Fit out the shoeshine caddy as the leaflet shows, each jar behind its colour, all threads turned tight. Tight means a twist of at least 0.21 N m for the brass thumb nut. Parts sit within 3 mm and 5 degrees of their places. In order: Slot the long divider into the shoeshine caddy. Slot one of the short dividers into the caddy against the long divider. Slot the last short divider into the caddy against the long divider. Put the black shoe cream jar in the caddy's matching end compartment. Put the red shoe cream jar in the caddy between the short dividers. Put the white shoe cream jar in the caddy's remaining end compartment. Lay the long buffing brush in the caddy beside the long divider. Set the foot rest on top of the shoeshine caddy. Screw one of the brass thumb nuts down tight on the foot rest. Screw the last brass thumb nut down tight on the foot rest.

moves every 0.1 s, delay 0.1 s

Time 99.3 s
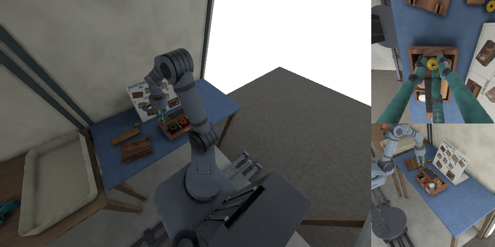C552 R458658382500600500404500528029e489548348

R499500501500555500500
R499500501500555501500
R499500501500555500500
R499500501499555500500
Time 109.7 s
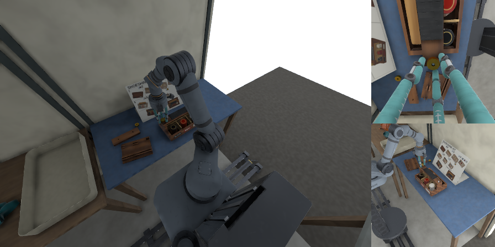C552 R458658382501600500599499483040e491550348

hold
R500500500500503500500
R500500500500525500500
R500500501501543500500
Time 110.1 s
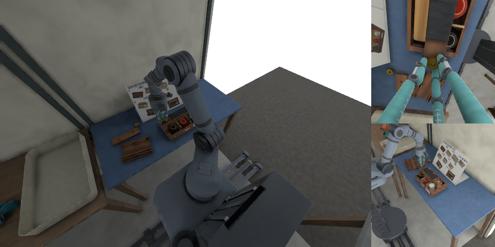C552 R458658382501600500600499493030e491550348

R500500501500551500500
R500500501500552500492e502501500
R500500501500553500500
R500500501500552500500
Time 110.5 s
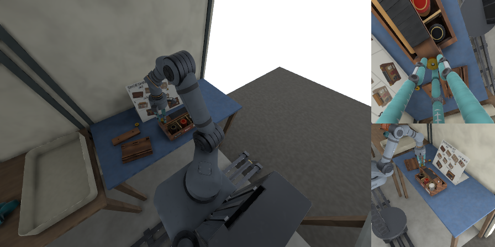C552 R458658382501600500568500427029e491550348

R500500500500552500500
R500500500500551500500
R500500500500552500500
R500500500500552500500
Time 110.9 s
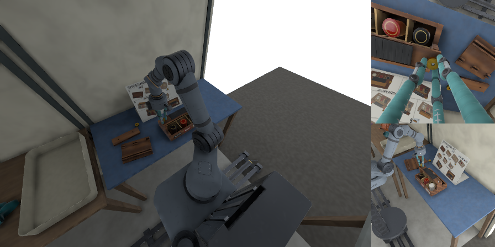C552 R457658382500600500498500400029e490549348

R500500500500552500500
R500500500500552500500
R500500500500552500500
R500500500500551500500
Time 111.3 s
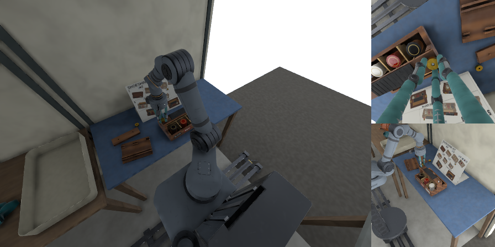C552 R458658382500600500429500429029e489549348

R500500500500552500500e502500500
R500500499500552500500
R500500499500553501500
R499500500500552501500
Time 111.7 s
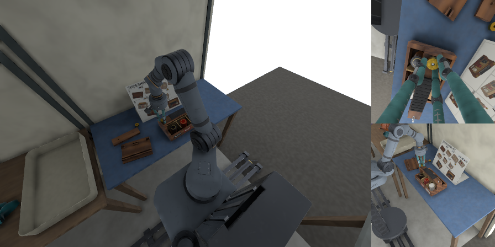C552 R457659382500600500400500499029e489549348

R499500500500551500500
R499500500500552500500
R499500500500552501500
R499500500500553501500
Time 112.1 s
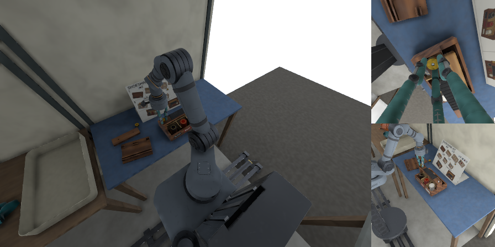C552 R458659382500600500427500568029e488548348

R499500500500552500500
R499500500500552500500
R499500500500552501500
R499500500500551501500
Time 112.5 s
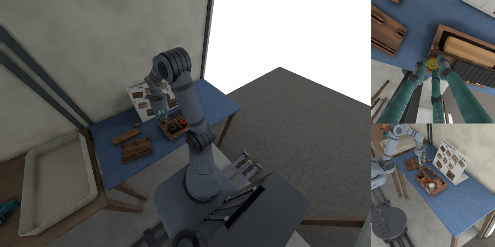C552 R458659382500600500495500600030e487547348

R499500501500541500500
R499500501500528500500
R499500501500515500500
hold
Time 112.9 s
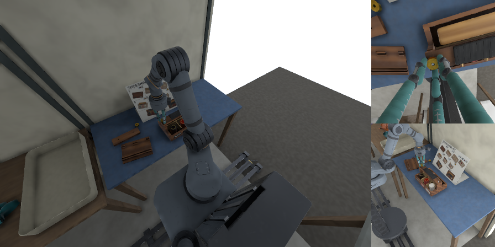C552 R458659382500600501546499589029e486546347

hold
R499500501500496500510
R499500501500491500500
R499500500500474500500e506503501
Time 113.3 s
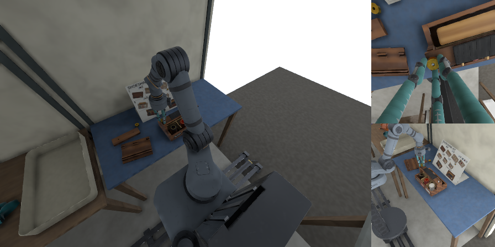C552 R457659382500600501545499589033e485546347

R500500500500458500500
R502500500500449500500
R500500500500448501500
R499500500499448500500
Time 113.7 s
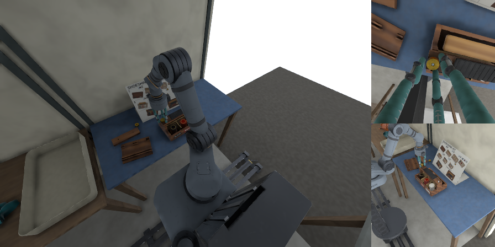C552 R457659382500600501485499599040e487547347

R500500500500448500500
R501500500500448500500
R501500500500448500500
R500500500500448500500
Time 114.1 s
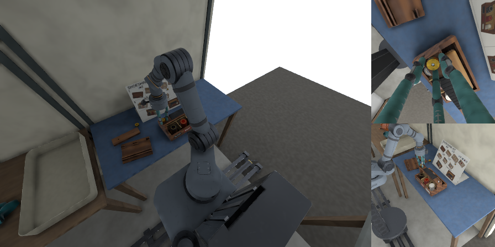C552 R458659382500600500421500561040e488548348

R500501500500449500500
R500500500500449500500
R500500500500448500500
R500500500500447500500
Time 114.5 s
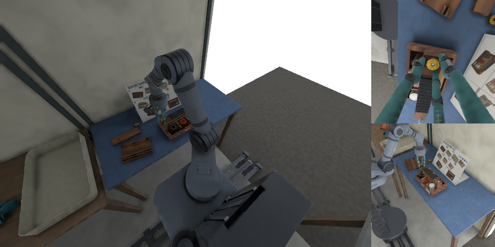C552 R458659382500600500401500489040e489548348

R500500500500448500500
R500500500500449500500
R500500500500449500500
R500500500500449500500
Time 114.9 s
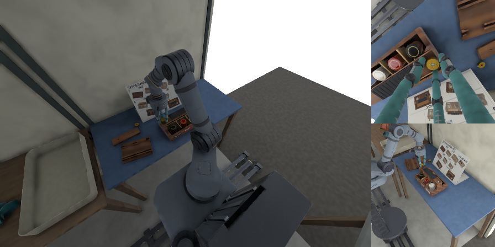C552 R457659382500600500437500423040e489549348

R500500500500448500500
R500500500500448500500
R500500500500448500500
R500500500500448500500
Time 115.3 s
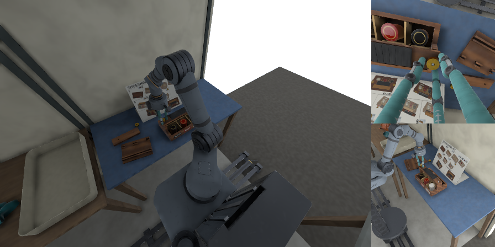C552 R458659382500600500508500400040e490549348

R500500500500448500500
R500500500500449500500
R500500500501448500500
R500500500501448500500
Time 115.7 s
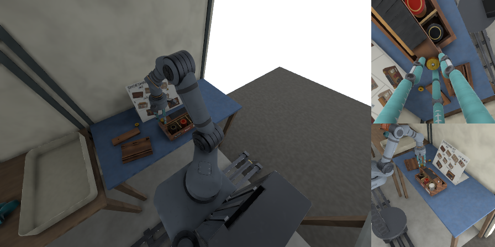C552 R458659382500600500575500434040e490550348

R500500500500449500500
R500500501500460500500
R500500501500472500483
R500500500500488500500e503503500
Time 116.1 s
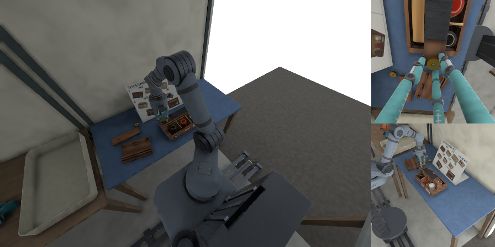C552 R458659382500600500600500494040e491550348

R500500500500504500500
R501500499500525500500
R500500500500543500500
R500500500500551500500
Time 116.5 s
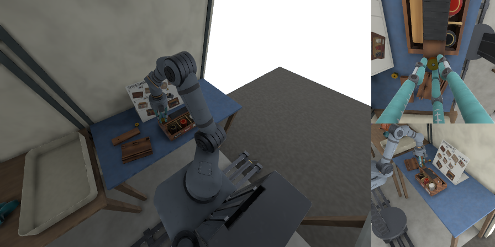C552 R458659382500600500597500477030e491550348

R500500500500552500500
R500500499499552500500
R499500499499552500500
R499500500499552500500
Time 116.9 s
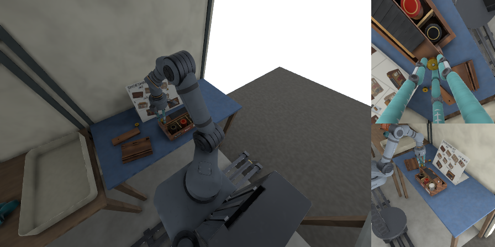C552 R458659382500600500554500416030e491550348

R499500500500552500500
R499500500500553500500
R499500500500553501500
R499500500500552501500e502501500
